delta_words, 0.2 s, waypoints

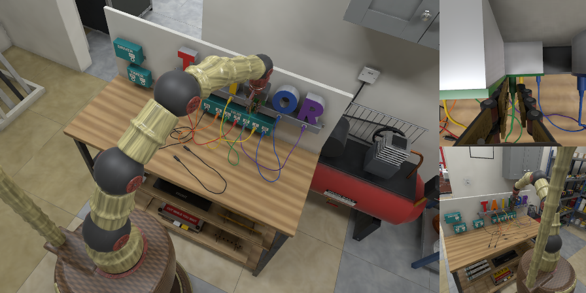R 223 959 870, 9 98 20, 91 -1 -41, 13. Base. Camera 1164, 7 82 57, 100 -9 0

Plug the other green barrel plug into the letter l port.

R up 1 tipaway 0 open 8 B500500500
